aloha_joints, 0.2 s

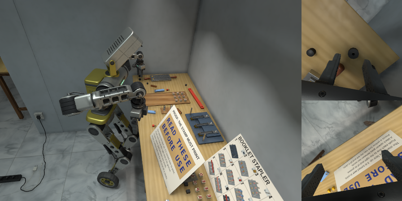R joints 3 123 20 112 129 -95 30, 317 -340 324, 0 0 -100, 0 100 0, 110. L joints 103 144 -102 120 79 -91 27, 87 545 64, 0 0 -100, -77 64 0, 43. Torso joints 371. Base. Camera 499 -982 1009, -15 77 -63, 98 22 4
[1.793, 2.506, -1.783, 2.088, 1.378, -1.588, 0.475, 0.39, 0.045, 2.148, 0.346, 1.963, 2.255, -1.663, 0.516, 1.00, 0.371, 0.000, 0.000, 0.000]

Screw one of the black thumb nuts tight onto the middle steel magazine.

[1.792, 2.497, -1.847, 2.059, 1.351, -1.534, 0.466, 0.35, 0.044, 2.148, 0.346, 1.964, 2.254, -1.663, 0.516, 1.00, 0.371, 0.000, 0.000, 0.000]
